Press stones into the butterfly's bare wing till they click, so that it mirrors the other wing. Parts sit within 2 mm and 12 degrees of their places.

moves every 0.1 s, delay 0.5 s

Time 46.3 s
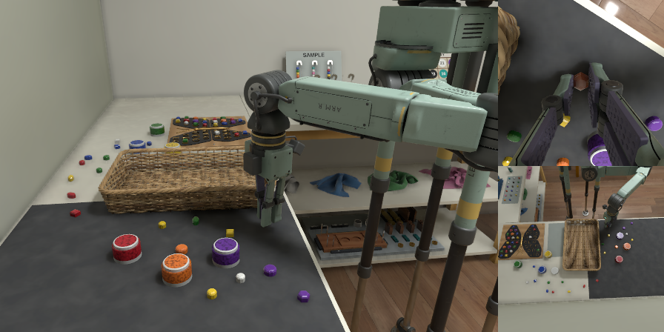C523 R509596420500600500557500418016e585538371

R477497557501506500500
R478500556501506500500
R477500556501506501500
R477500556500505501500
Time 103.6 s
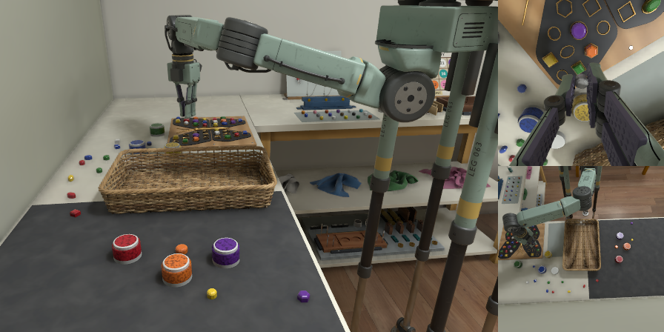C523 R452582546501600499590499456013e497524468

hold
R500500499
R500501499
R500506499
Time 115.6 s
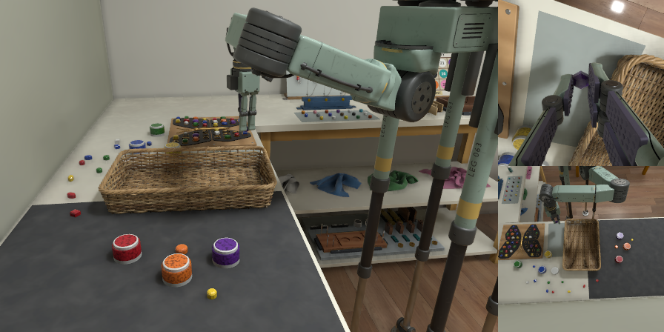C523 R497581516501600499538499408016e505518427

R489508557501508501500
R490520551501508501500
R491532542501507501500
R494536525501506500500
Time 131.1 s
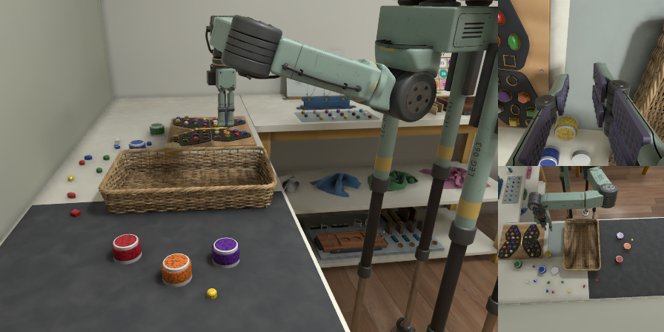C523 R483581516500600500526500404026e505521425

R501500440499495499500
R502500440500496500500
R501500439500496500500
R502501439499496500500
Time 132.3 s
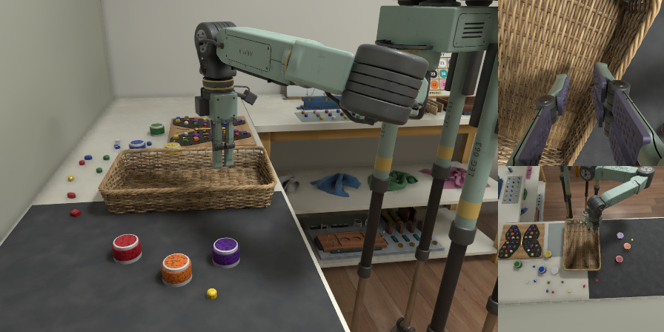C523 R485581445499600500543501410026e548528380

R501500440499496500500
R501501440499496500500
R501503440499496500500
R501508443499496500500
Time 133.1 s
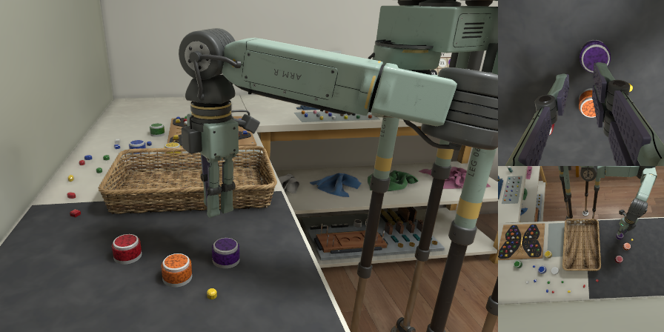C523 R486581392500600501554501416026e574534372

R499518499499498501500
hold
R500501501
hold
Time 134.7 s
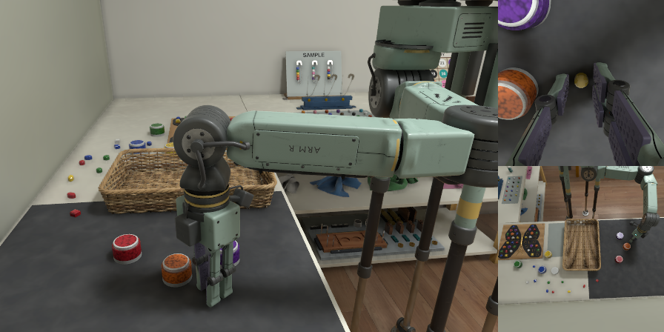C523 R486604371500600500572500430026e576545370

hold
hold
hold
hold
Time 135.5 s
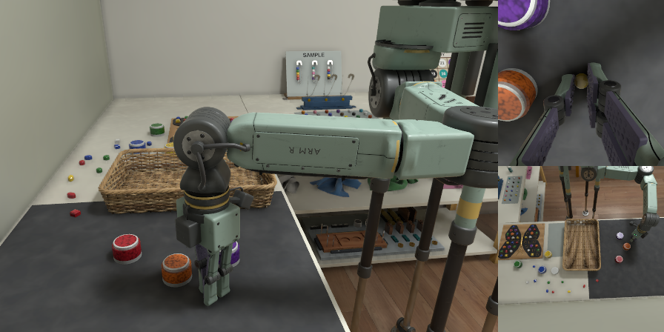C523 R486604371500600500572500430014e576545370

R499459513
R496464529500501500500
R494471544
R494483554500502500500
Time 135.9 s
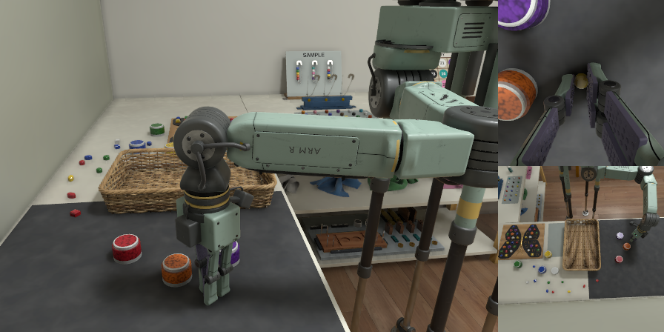C523 R486603371500600500571500430013e576545370

R494494556
R493500558501501499500
R493500560501501499500
R493500560501502500500
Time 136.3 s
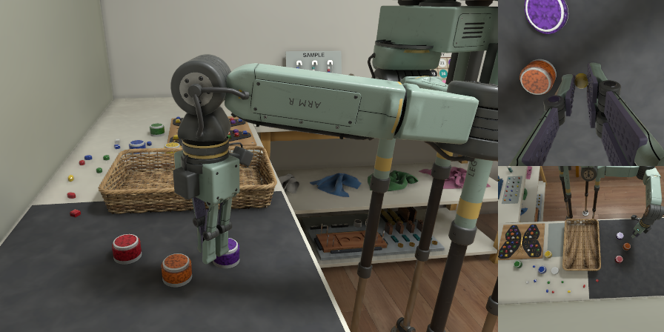C523 R485586376500600499571500430013e575536371

R493500559
R493500558
R493500558501501500500
R494501559
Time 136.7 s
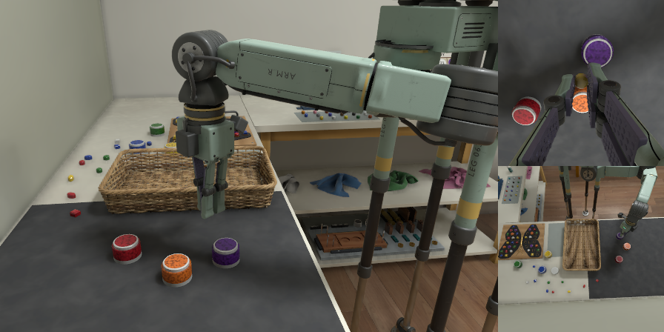C523 R483582399500600499570499429013e568532373

R493501560500502500500
R493500558
R493500559501501500500
R494500559501501500500
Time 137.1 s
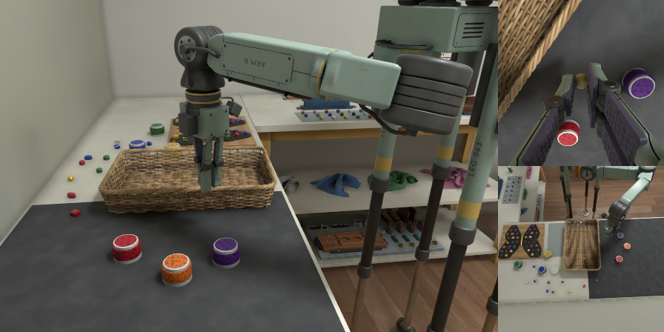C523 R480581424500600499569500427013e556529376

R493500559501502500500
R493500558
R493500560
R493500560500501501500
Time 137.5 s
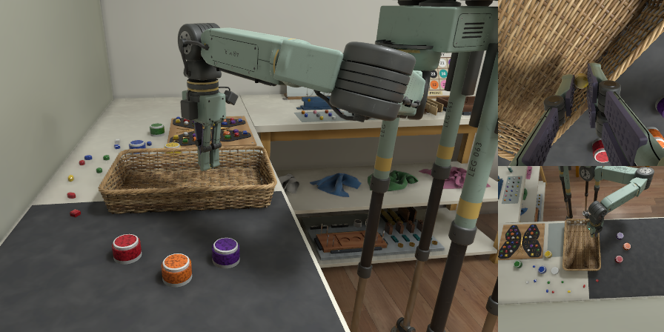C523 R477582451500600499567499426013e536526387

R493500558500502501500
R493500559
R493500558501501500500
R493500558501501500500
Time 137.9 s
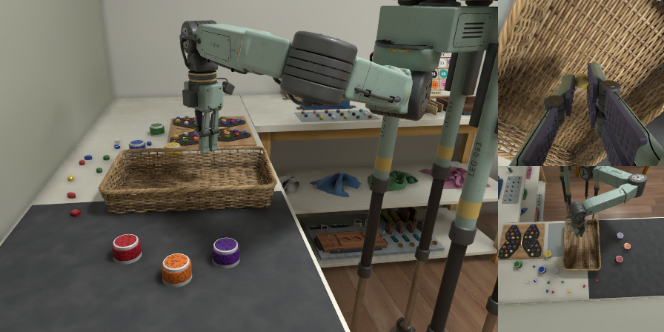C523 R474582475501600500566499425013e520524401

R494500558501502501500
R494500559
R493500559
R493503559500501500500
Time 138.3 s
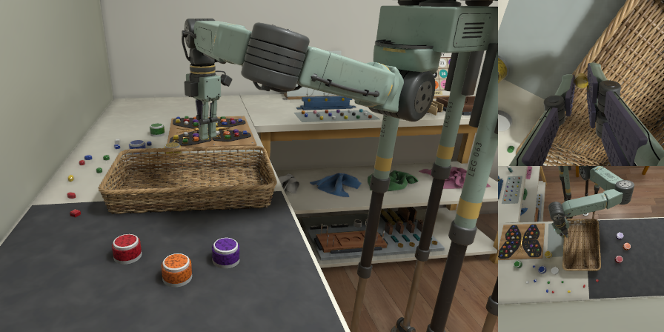C523 R472582497500600499564499424013e510523415

R493508557
R494521549501502501500
R495532540
R497536524
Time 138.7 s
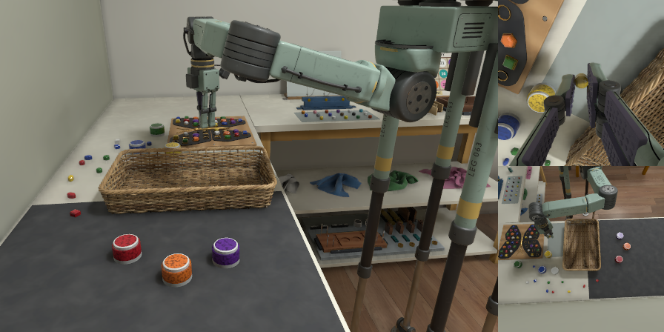C523 R469582524500600499563499422013e499523442

R498530510500501501500
R498517501
R500507499
R500501499
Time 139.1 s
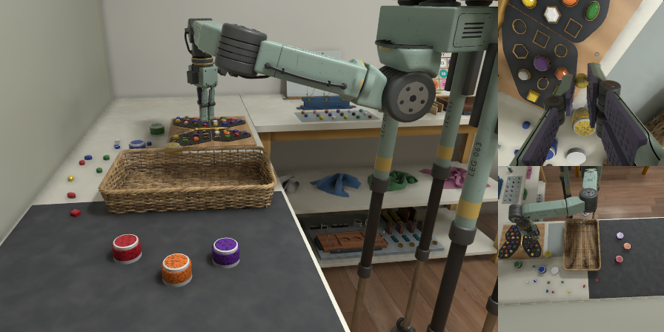C523 R467585544501600499562499421013e496526459

hold
hold
hold
R499504499
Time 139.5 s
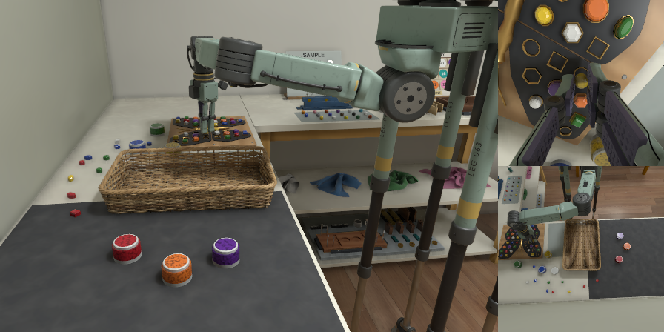C523 R466597551500600499561500420013e495533465

R499509499
R499510500
R500509500
R500510500
R500513500
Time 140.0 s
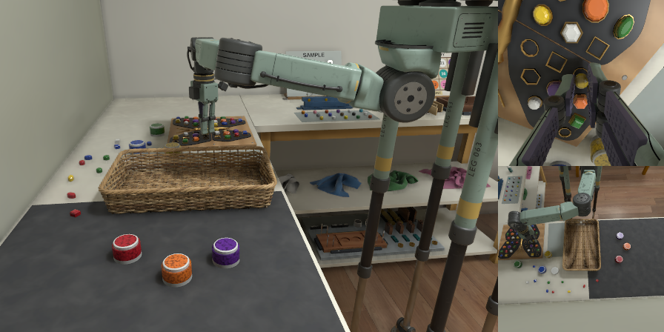C523 R466598550500600500561500420013e495533465

R500512499500500499500
hold
R500507499
R500503499
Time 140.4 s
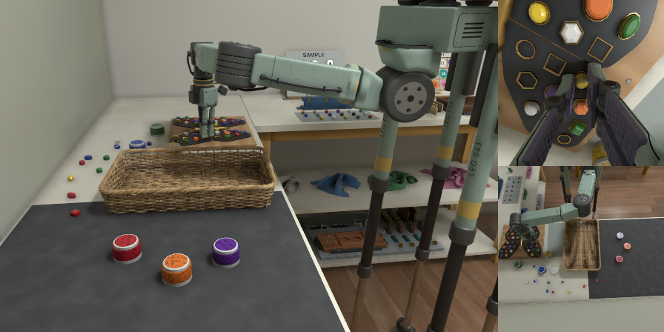C523 R466601551500600500561500420013e494535465

R500502499
R500502499500500500500
hold
hold
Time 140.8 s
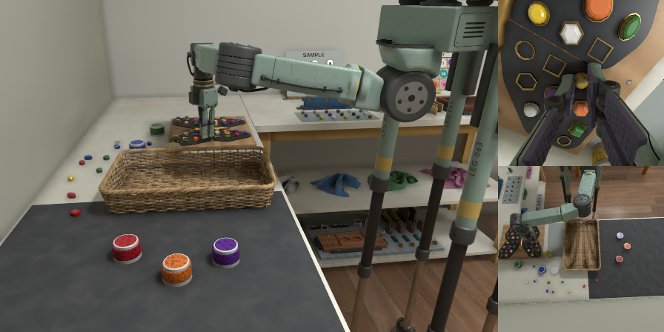C523 R466601551500600500561500420013e494535465

R500502499500500500510
R500502499500500500506
hold
R500500500
hold
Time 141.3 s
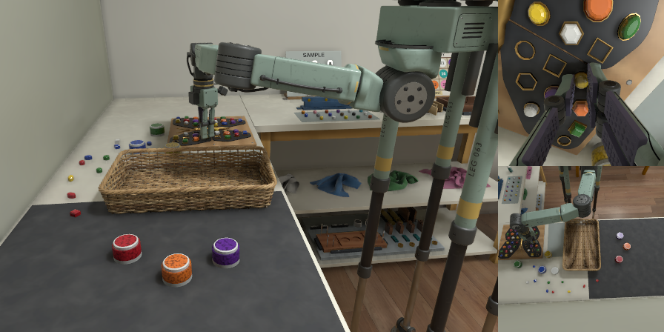C523 R466601551500600500561500420013e494535465

hold
hold
R500492500
R500483500500500500511
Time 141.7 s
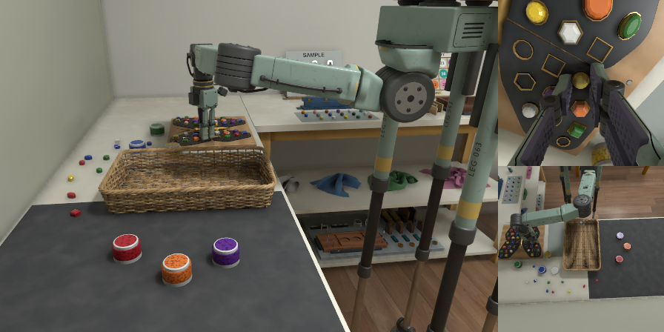C523 R466602550500600500561500420019e494535465

R500472500
R500466500
R500469500
R500477500
R500488500
hold
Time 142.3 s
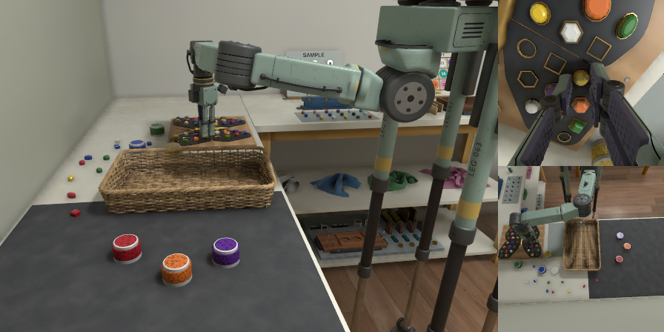C523 R466597550500600500561500420021e495532465

hold
hold
B504500497
B515500490
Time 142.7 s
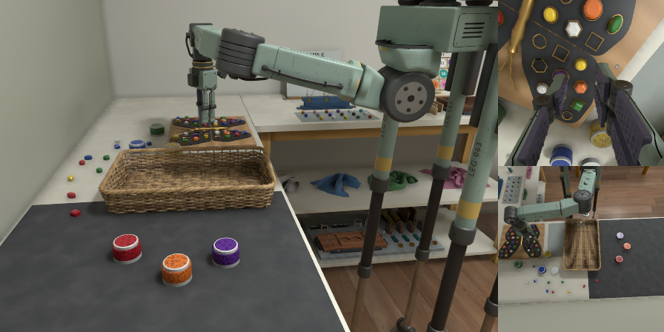C523 R466586550500600500560500420030e496527465

B530500479
R498502500 B545500468
B555500461
B560500458
B558500459
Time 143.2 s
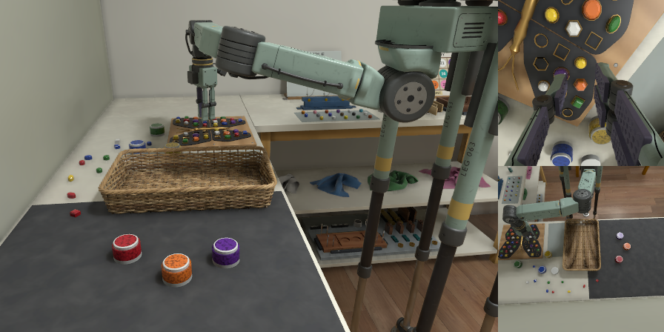C523 R466585550500600500560500420030e496527465

B551500464
B540500471
B526500481
hold
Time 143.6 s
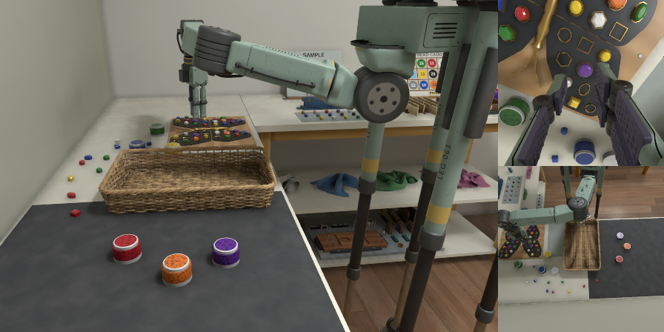C523 R457585558500600500554500416030e480527470

hold
hold
hold
hold
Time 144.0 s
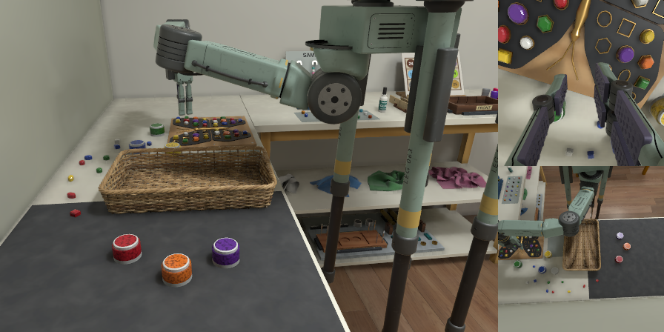C523 R444586569500600500544500410030e457527480

hold
hold
R491501493500499500496
R480502485500498500500
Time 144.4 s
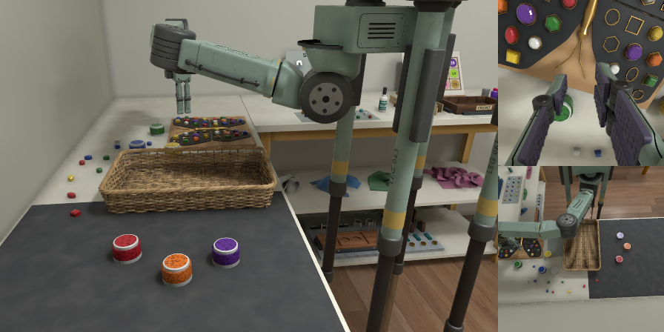C523 R445585569500600500543500410030e457527480

R466504475500497500500
R458505469500497500500
R452506465500496500500
R453505466500496500500
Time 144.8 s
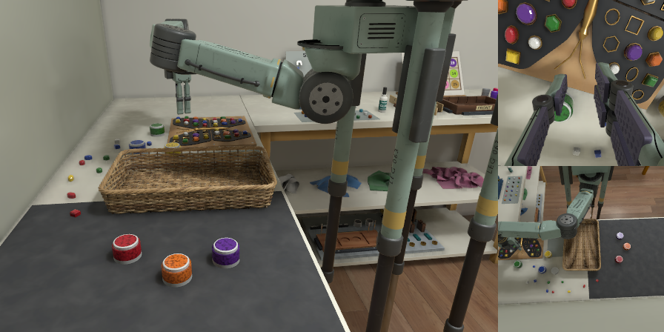C523 R443586569500600500544500410030e457527479

R453506466500496500500
R452506465500496500500
R453505465500496500500
R455506467500496501500
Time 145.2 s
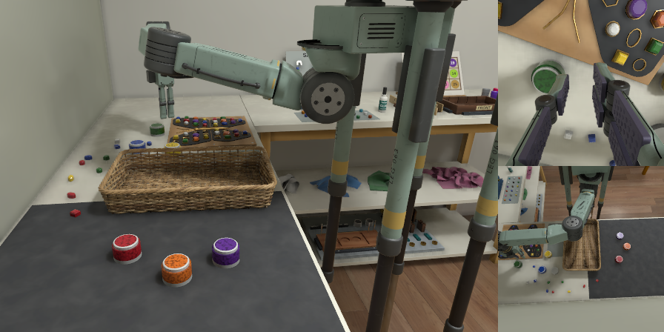C523 R430587559500600500547500412026e455529473

R467511475499497501500
R481516486499498501500
R493512496
hold
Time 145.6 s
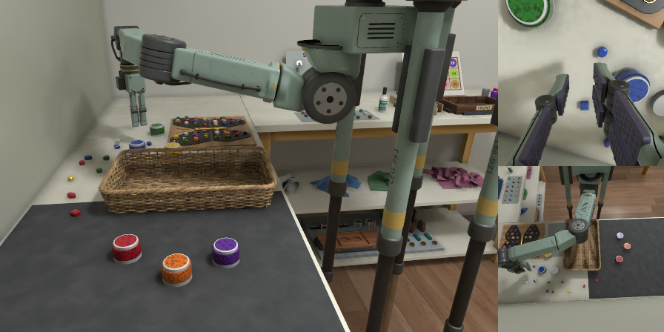C523 R408590543501600500553500415026e453532465

R500500500
R500500500
R500502500
R500513500500499500500
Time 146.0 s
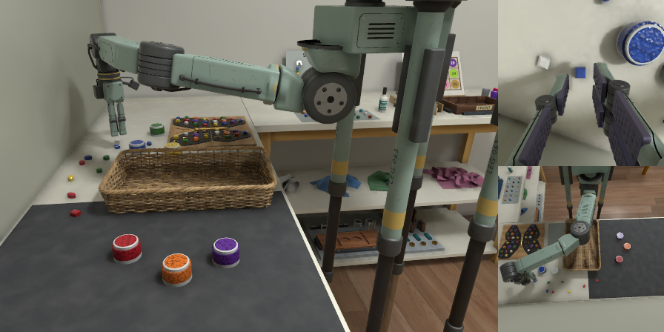C523 R398595536500600500556500417026e453535464

R500524500
R499525499
R499517500
R500508500
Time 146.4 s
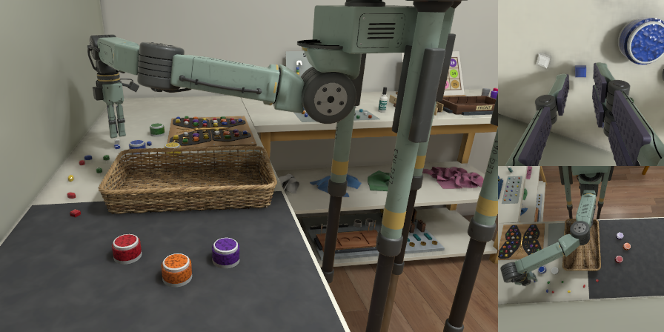C523 R398595536500600500556500417026e453535464

R501504500
R500501500
hold
R500500500501500500473
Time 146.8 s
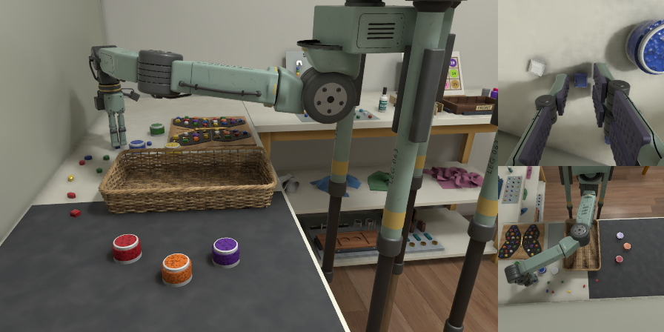C523 R398604535500600500556500417026e452539464

hold
R500500500
hold
hold
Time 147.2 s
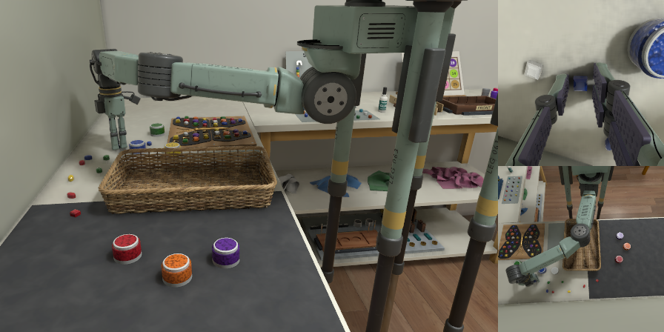C523 R398605535500600500556500417026e452540463

hold
hold
hold
R500484500
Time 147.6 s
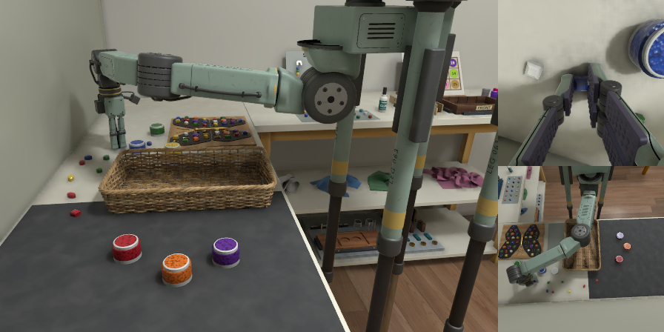C523 R398605535500600500556500417015e452540463

R501469501
R508464503500502500500
R518473506499504500500
R532484511499507500500
R543494515500508499500
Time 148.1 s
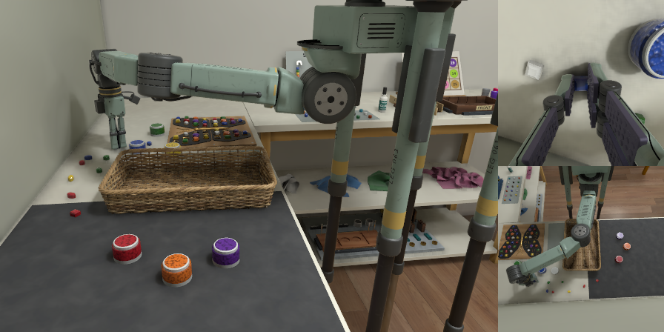C523 R398605535500600500556500417014e452540463

R551499517500509499500
R551501517500509499500
R552500518500509499500
R551500518500509499500
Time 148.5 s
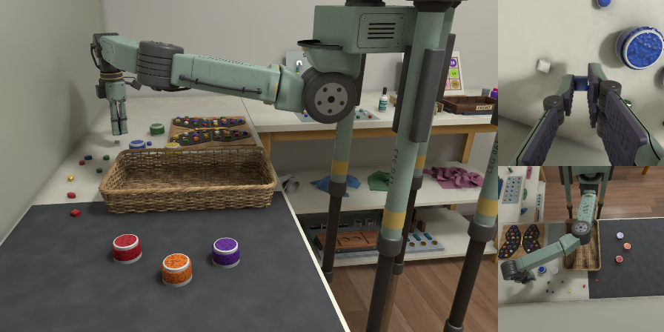C523 R402592537499600500553500415014e453532461

R551500518500509499500
R552500518500510499500
R551500518500510499500
R550501518500509500500
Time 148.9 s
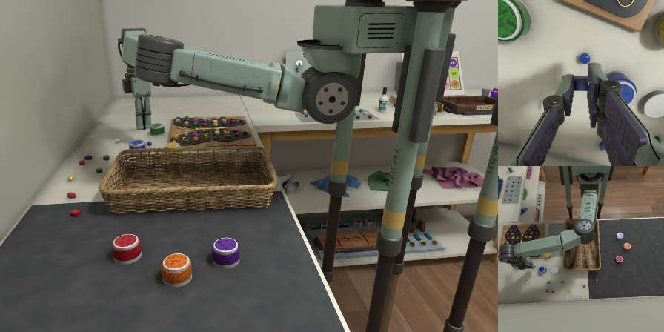C523 R423591544499600500542500409014e453530459

R548504517500509500500
R545507516500509499500
R531513511500508499500
R515518505500506499500
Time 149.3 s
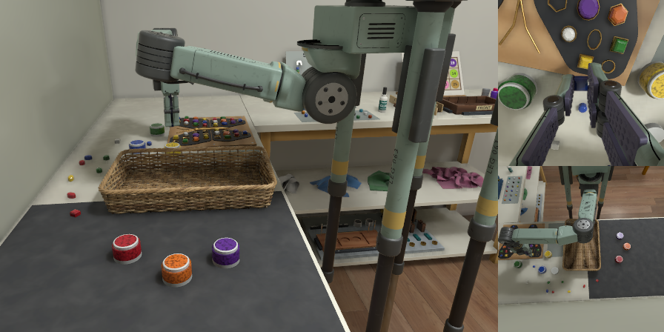C523 R444591551500600500529500404014e454529462

R504514501
R501506501
hold
R500500500
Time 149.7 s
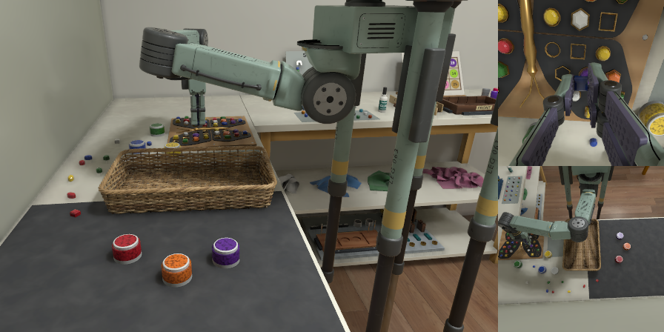C523 R463593558500600500517500401014e454529469

hold
R500505499
R500509500
R500511500
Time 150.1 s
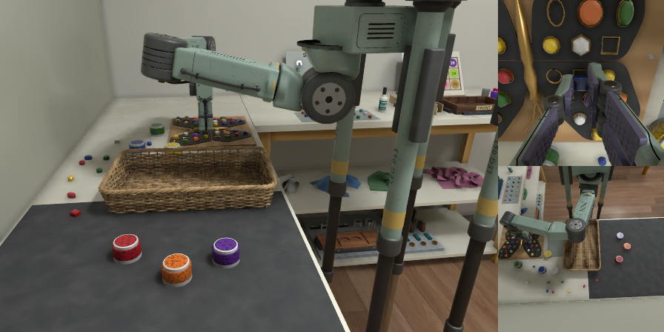C523 R465597559500600500513500401014e454531469

R500509500
R500511500
R500513500
R500513500
R500512500
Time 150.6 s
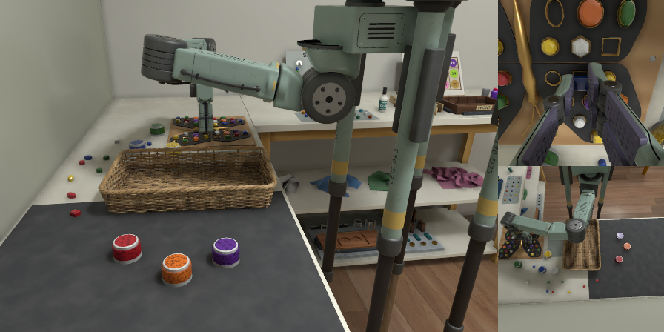C523 R465600559500600500513500401014e454532469

R500508500
R500503500
R500502500
hold
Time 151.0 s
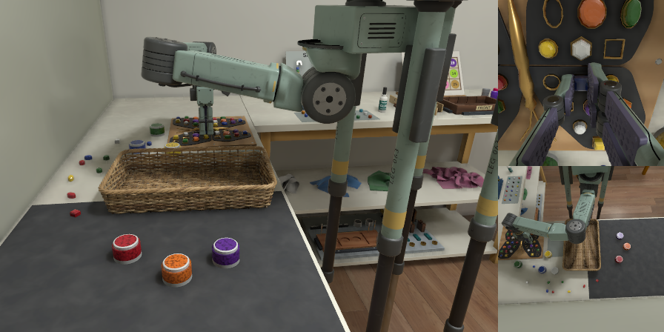C523 R465601559500600501513501401014e454533469

hold
R500502500500500500510
R500502500500500500505
hold
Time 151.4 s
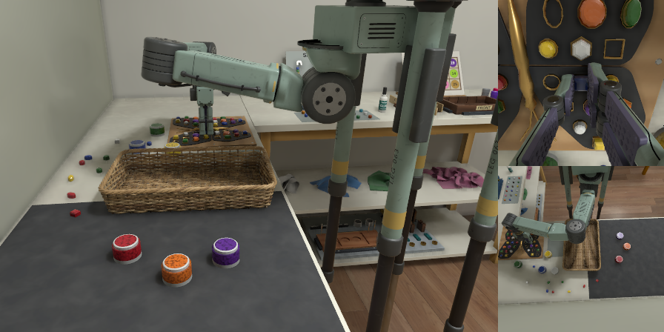C523 R465601559500600500513500401014e454533469

hold
hold
hold
R499489500
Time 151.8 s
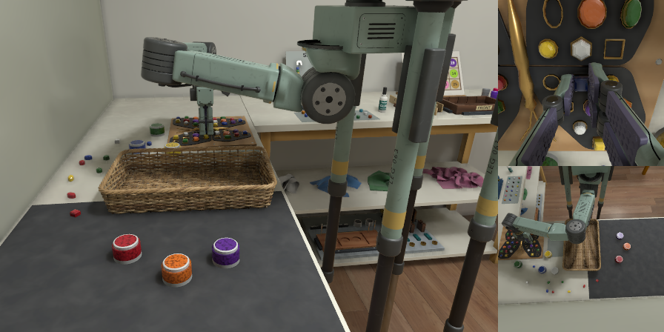C523 R465602559500600500513500401018e454533469

R497478499500500500507
R483473494
R468475488
R454484482
R448494480
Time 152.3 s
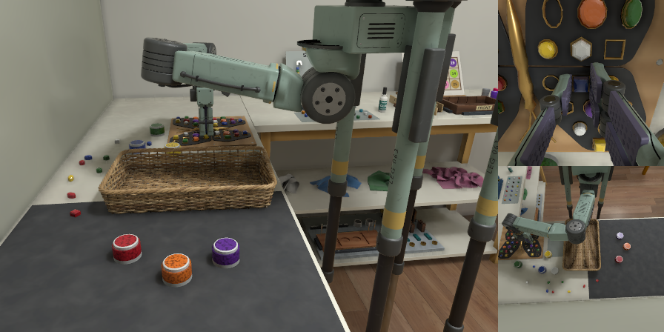C523 R465602559500600500513500401020e454533469

R445500479
R447501480
R447501480
R451502481
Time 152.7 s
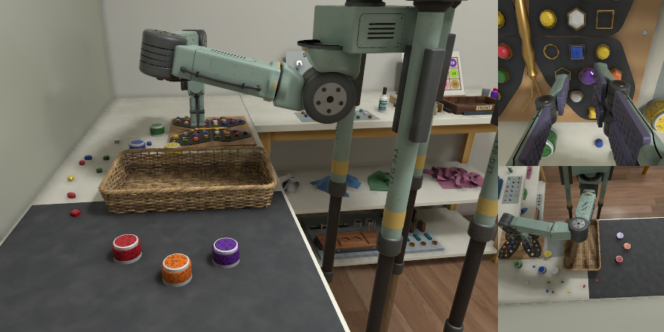C523 R454591555500600500513500401027e454529464

R463508486
R479514493
R491512498
hold
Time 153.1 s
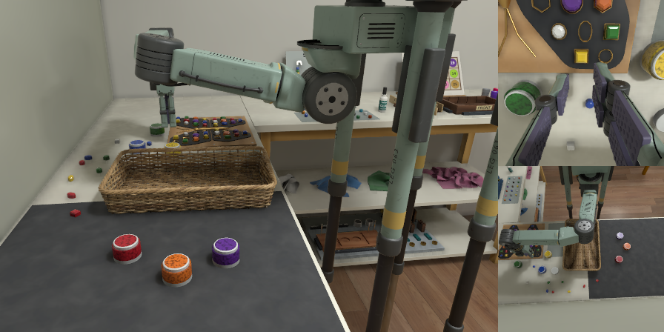C523 R432591546501600500513500401027e453531458

hold
hold
hold
R500512500500492500500
